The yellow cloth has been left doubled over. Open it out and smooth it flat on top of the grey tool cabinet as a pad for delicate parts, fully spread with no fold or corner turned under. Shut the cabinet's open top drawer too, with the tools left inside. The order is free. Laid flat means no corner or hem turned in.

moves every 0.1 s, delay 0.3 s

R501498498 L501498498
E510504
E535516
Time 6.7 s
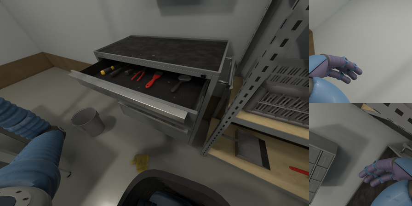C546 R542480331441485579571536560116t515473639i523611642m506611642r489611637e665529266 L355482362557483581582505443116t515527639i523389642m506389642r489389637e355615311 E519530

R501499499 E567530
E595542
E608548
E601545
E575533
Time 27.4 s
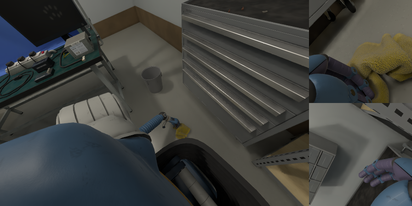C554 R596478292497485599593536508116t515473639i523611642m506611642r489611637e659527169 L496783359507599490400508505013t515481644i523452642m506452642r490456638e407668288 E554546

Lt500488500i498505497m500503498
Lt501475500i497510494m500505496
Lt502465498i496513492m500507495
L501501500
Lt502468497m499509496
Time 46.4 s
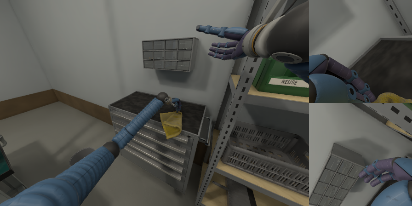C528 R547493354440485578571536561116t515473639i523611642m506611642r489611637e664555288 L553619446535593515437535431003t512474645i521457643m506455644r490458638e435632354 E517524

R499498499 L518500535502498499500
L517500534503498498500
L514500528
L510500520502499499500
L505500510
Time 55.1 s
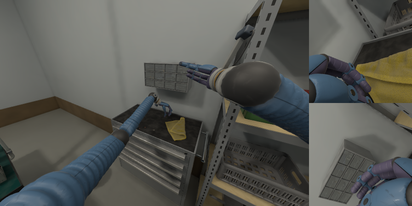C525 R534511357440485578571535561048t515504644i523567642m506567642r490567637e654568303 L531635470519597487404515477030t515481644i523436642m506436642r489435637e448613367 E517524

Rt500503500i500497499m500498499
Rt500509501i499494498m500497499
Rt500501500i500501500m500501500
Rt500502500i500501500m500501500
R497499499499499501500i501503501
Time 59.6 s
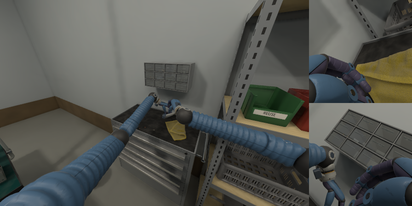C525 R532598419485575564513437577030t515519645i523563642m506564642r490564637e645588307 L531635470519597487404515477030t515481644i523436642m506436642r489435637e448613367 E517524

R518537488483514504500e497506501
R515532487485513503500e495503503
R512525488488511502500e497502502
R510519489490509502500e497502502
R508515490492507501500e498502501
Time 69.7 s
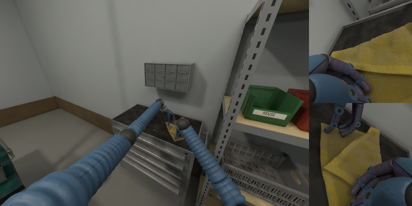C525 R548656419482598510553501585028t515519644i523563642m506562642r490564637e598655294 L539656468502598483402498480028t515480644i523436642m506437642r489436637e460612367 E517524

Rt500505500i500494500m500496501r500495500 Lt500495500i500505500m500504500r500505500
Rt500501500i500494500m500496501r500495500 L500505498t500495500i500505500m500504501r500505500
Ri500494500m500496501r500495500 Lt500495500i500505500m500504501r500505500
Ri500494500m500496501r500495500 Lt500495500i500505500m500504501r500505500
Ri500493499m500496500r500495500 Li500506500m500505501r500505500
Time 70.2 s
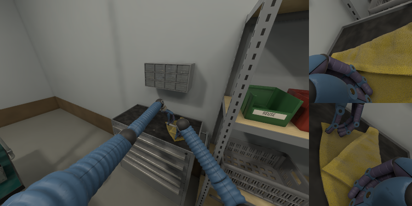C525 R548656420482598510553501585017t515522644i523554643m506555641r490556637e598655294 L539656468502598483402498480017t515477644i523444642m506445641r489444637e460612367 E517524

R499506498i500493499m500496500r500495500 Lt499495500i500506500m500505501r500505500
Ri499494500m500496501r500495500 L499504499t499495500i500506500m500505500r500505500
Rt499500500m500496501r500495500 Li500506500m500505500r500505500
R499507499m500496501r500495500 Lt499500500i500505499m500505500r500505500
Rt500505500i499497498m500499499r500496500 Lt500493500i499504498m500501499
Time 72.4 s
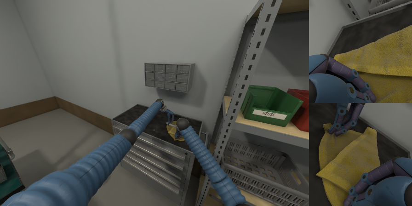C525 R548655419482598511553500585000t514533644i524538641m505543642r490542638e602653295 L539655468503598482402499479000t514471644i523457642m506457641r489458637e458613367 E517524

R503463495507499496500m499490494e508492505 L498463495502497493500
R503464496507499496500t503528495e507491506 L497465495501496493500
R503463496507498497500e507491506 L495464495501496493500
R502461494508498497500e508491505 L492460493502494493500t503468495
R501459492509498497500t504525495e509490504 L489457489502493494500
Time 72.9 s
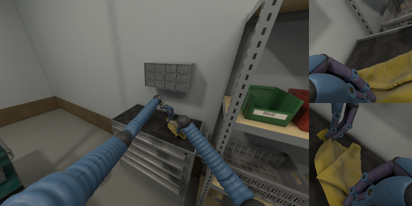C525 R550638418489597523551485585000t514534644i524539641m506543643r490542638e608648297 L539638466516598487404512474000t514471645i523457642m506456641r489458637e451616365 E517524

R500456490509498497500 L484456486502492494500
R500464491507498498500 L486463487501493495500i495516491m499508496
R500482494t501491501i499506501m501503500r500504500 L493483492
Lt503468495i494515492m499510495
R502500500500500500500t501499500i498501499m500500499 L502500500500500500500i493512494
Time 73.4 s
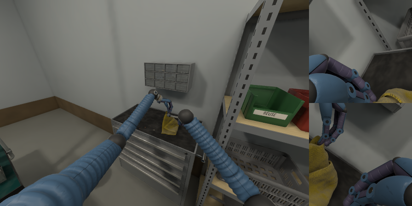C525 R550617416494593537546470583000t514540643i524539641m505542642r490542638e612643299 L534617462529596493410524463000t514470644i523457642m506456642r489458637e440621363 E517524

Rt502523496i496488493m499494496 Li495514493m500510496
R500498498t501516498i497492495m500496497 L500497498i498515492
R500498498t501504500i499496498m500498499 L500497498
Rt501498501i499499500m500499500 Lm500511495
Rt500498500i500499500m500499500
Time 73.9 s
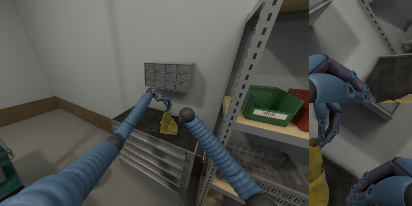C525 R551615415494592538546468583000t514538643i523544642m505544642r490546638e612643298 L533615461530595494411525461000t511469644i520459641m505455642r489458637e439621363 E517524

Li495513493
hold
L501498498i496514492
Li498515492
Ri499498499
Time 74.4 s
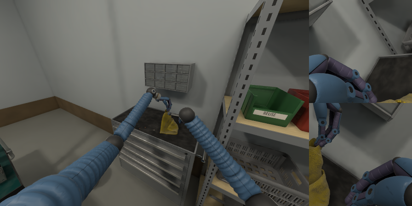C525 R551615416494592539546468583000t514534644i523545642m506544642r490546638e613643299 L533615461530595494411525461000t511469644i520459641m506454643r489458637e440621363 E517524

Li496514493m499513494
Rt500501500 Li496512493
Lt505468495
Li496513493
Li498514492
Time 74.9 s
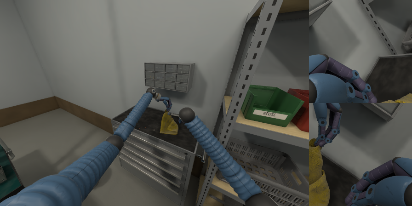C525 R551615416494592539546468583000t514534644i523545642m506544642r490546638e613643299 L533615461530595494411525461000t512469644i523462641m507454643r489458637e440621363 E517524

Rt501501500
Li496512493
Li495511493m498514493
Lt506468495
hold
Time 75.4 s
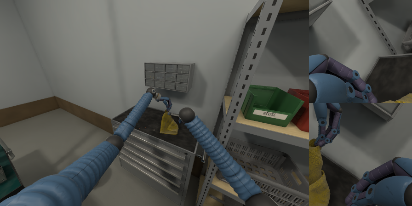C525 R551615416494592539546468583000t515534644i523545642m506544642r490546638e613643299 L533615461530595494411525461000t511469644i522462641m508453644r489458637e440621363 E517524

Li495509495
Li496507496
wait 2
Lt506469495m497515492
hold
Lt506469495
Lt506470495
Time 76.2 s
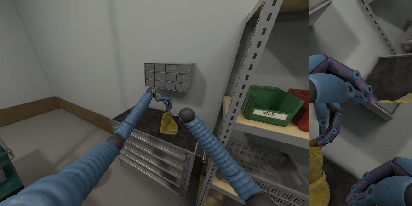C525 R551615416494592539546468583000t515534644i523545642m506544642r490546638e613643299 L533615461530595494411525461000t511467643i523465639m507452645r489458637e440621363 E517524

hold
Lm499517492
hold
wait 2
Lt506471495
hold
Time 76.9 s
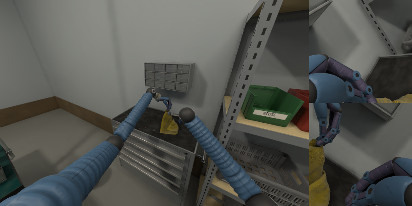C525 R551615416494592539546468583000t515534644i523545642m506544642r490546638e613643299 L533615461530595494411525461000t511463643i522467638m505450646r489458637e440621363 E517524

hold
R500499499 L500499499
R495502501499499501500t500500501i500501500m500502500r500502500 L498504504500501500500
R488507503498497501500t500493501i501509500m500508500r499509500e495500503 L495510511500503501500
R482512505497496501500t500487501i501512500m500515502r500511499e503491507 L492516517500504501500
R479515507497495502500t500487500i500516500m500513500r500515500e504489508 L490521521500505501500
R478515508497495502500m500511500e495495507 L489524521500505500500
R476517507496495502500m500506499e486502506 L488524520500504499500
R475516507496495502500e483503506 L487526518501502499500
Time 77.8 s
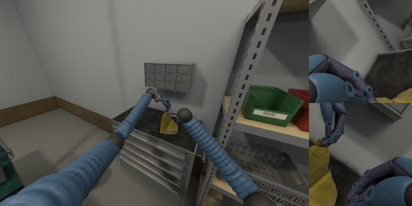C525 R545620418491593535542472586016t515525645i524555642m506556643r489556637e613640301 L530621467529595492409524466000t511463643i522467638m505450646r489458637e442618365 E517524

R475517507497495502500t500499500e483503505 L487527517501501499500
R476516507497494502500 L487527515501500498500
R479515507497495502500 L487527513502499497500
R482512506497496502500 L490523510
R486509504498497502500 L493515507501500499500
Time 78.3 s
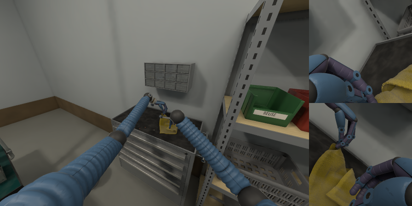C525 R531630422485595527535479591029t515519644i523563642m506564642r490564637e605641304 L523636478530595490408526471000t511463643i522467638m505450646r489458637e445614366 E517524

R493504501 L497505503501500499500
L499500499
hold
hold
hold
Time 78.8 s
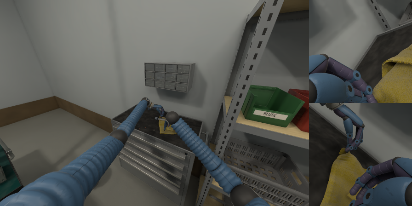C525 R523636424481596522530484594029t514519644i523563642m506564642r490564637e600642305 L519646483534594492409530471000t511463643i522467638m505450646r489458637e446614366 E517524

R501498499
R502498499
L500498498
hold
hold
hold
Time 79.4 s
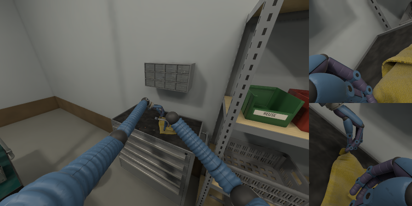C525 R523636424481596523530484594029t514519644i523563642m506564642r490564637e601642305 L519646483534594492409530471000t511463643i522467638m505450646r489458637e446614366 E517524

R499502507498501498500 L501498497
R497508516495502497500 L501499495
R494514526492503496500 L501499495
R492518531490503495500 L500499495
R494517525492503496500e477481521 L501498495
R497515516496502498500 L501499495
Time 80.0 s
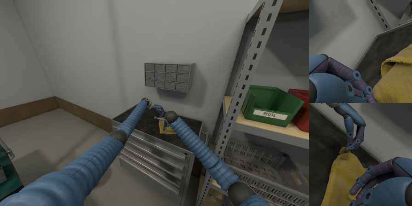C525 R523639429484597518531488594029t514519644i523563642m506564642r490564637e595638310 L519646482534594492409530470000t511463643i522467638m505450646r489458637e445615366 E517524

R500514509499501499500 L502498494
R500513505500500499500 L502498494
R500513503 L501499495
R499511502 L500499496
R499506501
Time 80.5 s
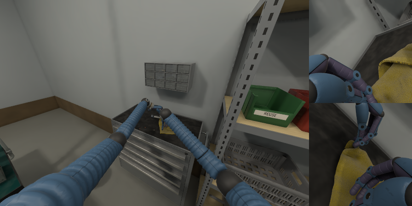C525 R521649439490599508534496594030t514519644i523563642m506564642r490564637e588634316 L520646480534594492409530470000t511463643i522467638m505450646r489458637e444618364 E517524

hold
hold
hold
R501498498
hold
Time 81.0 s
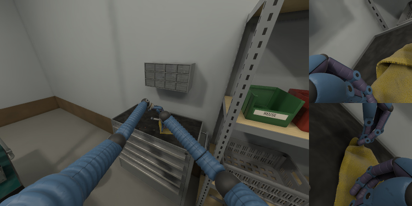C525 R520653441490599508534496594030t514519644i523563642m506564642r490564637e587635315 L520647480534594492409530470000t511463643i522467638m505450646r489458637e444619364 E517524

L501497498
L501497497
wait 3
R501499499499500500500
R501500499
R500500499498500501500
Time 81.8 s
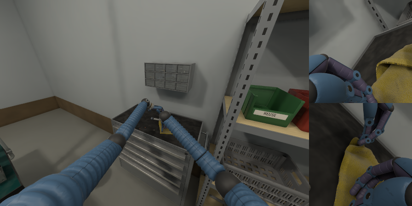C525 R520653440490599508534496594030t514519644i523563642m506564642r490564637e587635315 L520647479534594492409530471000t511463643i522467638m505450646r489458637e444619364 E517524

R500501499498500501500
R501501499498500501500
R501501499
R501501499
R500502499
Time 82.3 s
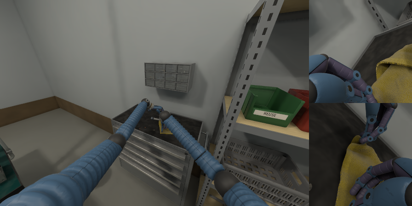C525 R520655440489599505534499594030t514519644i523563642m506564642r490564637e586634316 L520647479534594492409530471000t511463643i522467638m505450646r489458637e444619364 E517524

hold
hold
R501501499t501500500
Rr500501500
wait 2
R501500499499500501500
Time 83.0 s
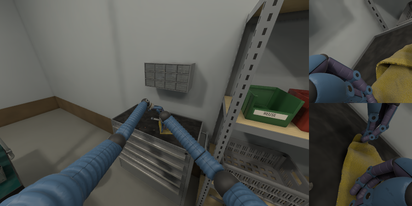C525 R520655441489599504534500594030t514519644i523563642m506564642r490565637e585634316 L520647479534594492409530470000t511463643i522467638m505450646r489458637e444619364 E517524

R501501499498500501500t501501500
R501501499497500501500
hold
R500501499
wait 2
Rm500501501
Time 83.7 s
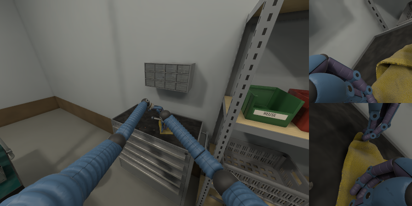C525 R520656441488599501534504594029t515519644i523563642m506564642r490565637e584634317 L520647479534594492409530471000t511463643i522467638m505450646r489458637e444619364 E517524

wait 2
Rt500504500i500496500m500497500r500497500
R500502499t500505500i500495500m500495500r500495500
Rt500505500i500495500
R501501499t500505500i500495500m500496501r500496500
Rt500505500i500495500m500496501r500496500
Rt500505500i500495500m500495500r500496500
Rt500505500i500495500m500495500r500496500
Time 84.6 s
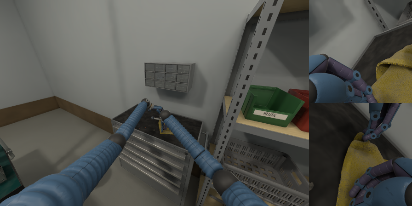C525 R520656441488599501534503594021t515523644i523558642m506559642r490560637e584634317 L520647479534594492409530471000t511463643i522467638m505450646r489458637e444619364 E517524

Rt500505500i500495500m500495500r500496500
Rt500505500i500494500m500495501r500496500
Rt500505500i500494500m500495501r500496500
Ri499494500m500495500r500496501
Rt500501500i499493499m500494500r500496501
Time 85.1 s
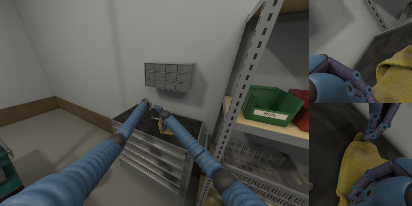C525 R520656441488599501534503594008t515527644i523550643m506551642r490553637e584634317 L520647479534594492409530471000t511463643i522467638m505450646r489458637e444619364 E517524

Rm500494500r500495500
Rt501512500i498493496m500497498r500493500
Rt502525498i496488493m500495496
Rt503535496i495484491m499493495
hold
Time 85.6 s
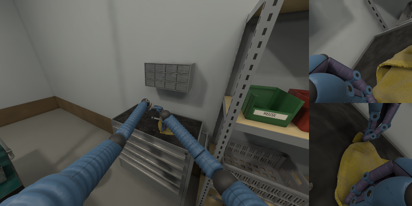C525 R520656441488599501534503594003t515526644i524544643m506544643r490546637e584633317 L520647479534594492409530471000t511463643i522467638m505450646r489458637e444619364 E517524

R501502498
hold
hold
hold
hold
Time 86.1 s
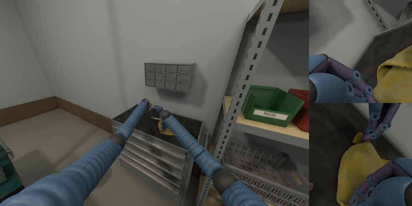C525 R520656441488599501534503594000t512529644i518545643m505544642r490541638e584634317 L520647479534594492409530471000t511463643i522467638m505450646r489458637e444619364 E517524

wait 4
R502492498502500499500 L501491499
R504481496505499499500 L502484498
R505470495508499498500t505532495 L504475498
R507463494510500498500 L504470497
R506459494510500498500 L503467496500499500500
R506460492509500498500e513493501 L502469495
R507461490509500498500 L501468493500499499500
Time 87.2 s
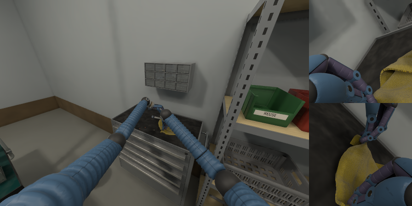C525 R521647440490599509533495594000t512529644i518545643m505544642r490541638e589633315 L521640479534594492409530471000t511463643i522467638m505450646r489458637e444617365 E517524

R508460488510500498500 L499467491500498499500
R509458485510500499500 L496465487501497498500
R509455481510499499500e517496497 L494462482501497497500
R509456479510499499500e518496497 L492461479501496497500
R509458479510499499500e517497496 L491459478501496497500
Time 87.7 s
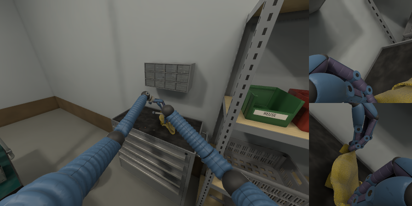C525 R525626437493596527533476591000t512530644i518545643m505545642r490541638e597632314 L521623476535593493411531468000t511463643i522467638m505450646r489458637e440616365 E517524

R509461478510500500500e516498495 L491460476500496497500e482505496
R509462478510500500500 L490461475500495497500
R509465476509499499500 L489464471501495497500
R508469474507499499500 L487468468501496497500
R506473472506500499500 L486473464501496497500
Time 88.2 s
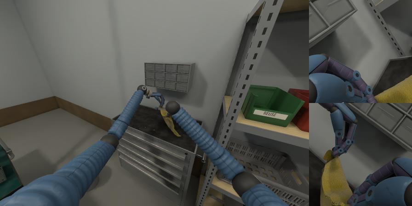C525 R530604427494589545532459586000t512530644i518545643m505545642r490541638e607630312 L516603466540592498415536462000t511463643i522467638m505450646r489458637e429621362 E517524

R505477471506500499500e512500494 L485477462501495497500
R503481470505500499500e511500494 L485480459500495497500
R503483470504500499500e509501494 L485482458500496498500
R502485471504500499500e508502494 L485484458500496498500
R501487471503500499500 L485487458500496499500
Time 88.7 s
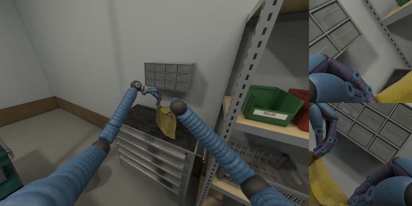C525 R533589414495583556530447580000t512530644i518545643m505545642r490541638e614630309 L509588448545589505421542455000t511463643i522467638m505450646r489458637e416628355 E517524

R499491470503500500500 L485491457500496499500
R497495469503501500500 L484495456500497499500
R494501469e501508494 L484500457500498499500
R492505469501501499500e500508494 L484505458500498499500
R491510470500501499500e497510494 L484510460500498500500e480520474
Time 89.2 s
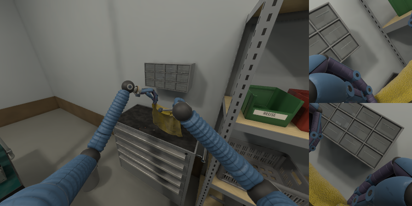C525 R533583399496579562529442576000t512530644i518545643m505545642r490541638e616633306 L500582426547588509427545449000t511463643i522467638m505450646r489458637e403636346 E517524

R490511472500502500500e495512494 L485511463e482518474
R492510477 L489509471499499500500
R495505484 L493505481
R498503492 L497503490
R500500497
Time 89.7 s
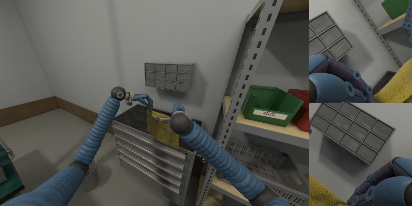C525 R528588384498577563531440574000t512530644i518545643m505545642r490541638e615637303 L492586406547587512429546447000t511463643i522467638m505450646r489458637e393645334 E517524

hold
hold
hold
hold
hold
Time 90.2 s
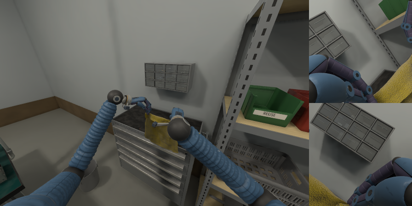C525 R527589381498578563531441574000t512530644i518545643m505545642r490541638e615638302 L490588403548587511429546446000t511463643i522467638m505450646r489458637e392646332 E517524

hold
hold
hold
hold
hold
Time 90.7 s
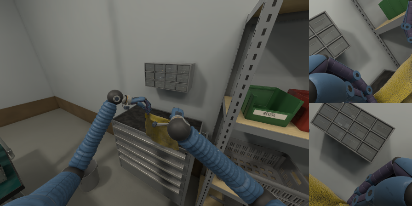C525 R527589381498578563531441574000t512530644i518545643m505545642r490541638e615638302 L490588403548587511429546446000t511463643i522467638m505450646r489458637e392646332 E517524

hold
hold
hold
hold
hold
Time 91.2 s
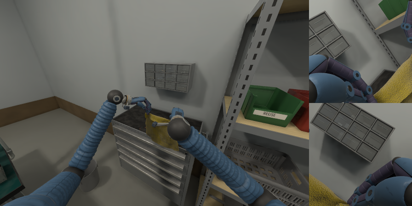C525 R527589381498578563531441574000t512530644i518545643m505545642r490541638e615638302 L490588403548587511429546446000t511463643i522467638m505450646r489458637e392646332 E517524

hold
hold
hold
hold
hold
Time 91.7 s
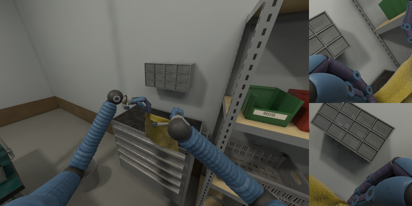C525 R527589381498578563531441574000t512530644i518545643m505545642r490541638e615638302 L490588403548587511429546446000t511463643i522467638m505450646r489458637e392646332 E517524

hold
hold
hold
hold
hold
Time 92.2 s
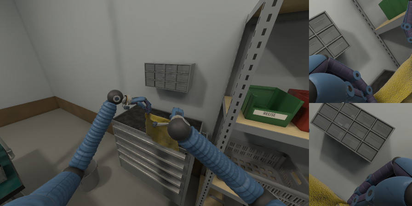C525 R527589381498578563531441574000t512530644i518545643m505545642r490541638e615638302 L490588403548587511429546446000t511463643i522467638m505450646r489458637e392646332 E517524

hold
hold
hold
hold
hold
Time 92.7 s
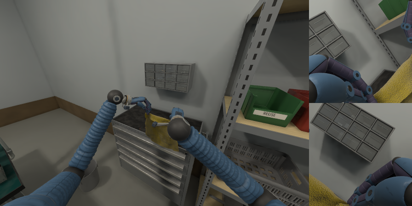C525 R527589381498578563531441574000t512530644i518545643m505545642r490541638e615638302 L490588403548587511429546446000t511463643i522467638m505450646r489458637e392646332 E517524

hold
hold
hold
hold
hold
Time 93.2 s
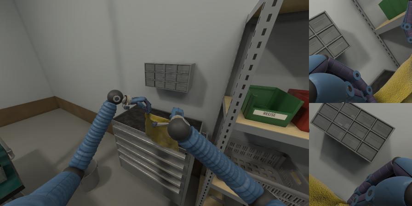C525 R527589381498578563531441574000t512530644i518545643m505545642r490541638e615638302 L490588403548587511429546446000t511463643i522467638m505450646r489458637e392646332 E517524

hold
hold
R500506499500502499500 L500507499500500501500
R499516499499503499500 L500518499
R498529499498504498500e500511491 L500531499500501502500
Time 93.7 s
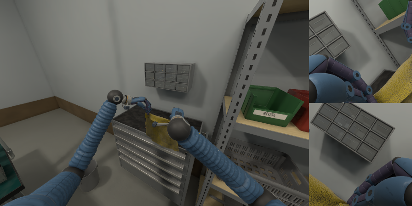C525 R527589381498578563531441574000t512530644i518545643m505545642r490541638e615638302 L490588403548587511429546446000t511463643i522467638m505450646r489458637e392646332 E517524

R498538499498505497500e501513488 L499539499499502502500
R498545500498505496500e499517485 L499545500499502502500
R498548501498506496500e497518485 L500547501499502503500
R501546505498506496500e496515487 L502546506499502503500
R504543512498507496500e496512489 L505543513499502502500
